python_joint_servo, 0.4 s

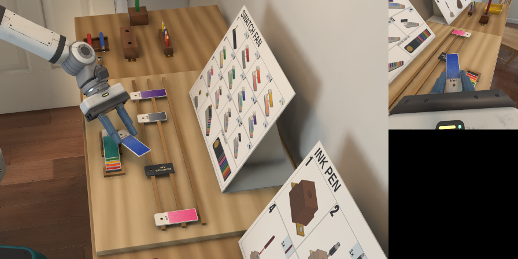R joints -14 8 117 113 -45 104, 592 -13 83, 57 -52 -63, -68 -73 -2, 35. Torso joints 300. Camera 861 -1154 1003, -7 79 -61, 100 9 0
arm.servo_j([-0.251, 0.132, 2.040, 1.974, -0.785, 1.814])
arm.gripper.move(0.035)
torso.move(0.300)

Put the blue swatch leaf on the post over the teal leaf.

arm.servo_j([-0.387, 0.205, 1.944, 2.128, -1.130, 1.997])
arm.gripper.move(0.025)
